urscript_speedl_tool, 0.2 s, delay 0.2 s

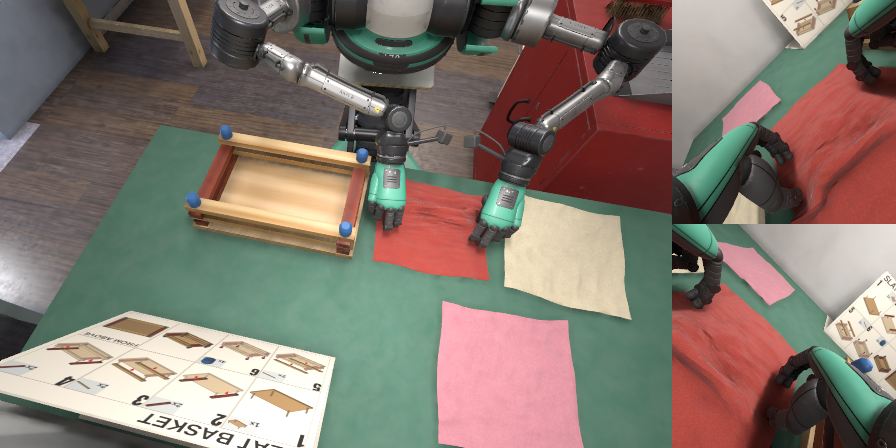R 128 694 399, -2 100 -4, -5 -5 -100, 34, tips 16 15 124, 24 63 125, 6 65 125, -10 40 66, -21 39 59. L 323 694 359, -1 100 -6, 35 6 94, 38, tips 15 -10 124, 24 -62 125, 6 -63 125, -10 -40 66, -21 -39 59. Base. Camera 1511, 1 88 48, 100 -1 0

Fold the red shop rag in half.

speedl(in_tool([0.000, 0.006, 0.000, 0.00, 0.00, 0.00]), a=5) # right
rq_move(215) # right
set_thumb([0.000, 0.000, 0.000]) # right
set_index([0.000, -0.020, 0.000]) # right
set_middle([0.000, -0.022, 0.000]) # right
set_ring([0.000, 0.000, 0.000]) # right
set_little([0.000, 0.000, 0.000]) # right
speedl(in_tool([-0.002, -0.007, 0.001, 0.00, 0.00, 0.00]), a=5) # left
rq_move(204) # left
set_thumb([0.001, 0.006, 0.000]) # left
set_index([0.000, 0.016, 0.000]) # left
set_middle([0.000, 0.016, 0.000]) # left
set_ring([0.000, 0.000, 0.000]) # left
set_little([0.000, 0.000, 0.000]) # left
set_base([0.000, 0.000, 0.00])
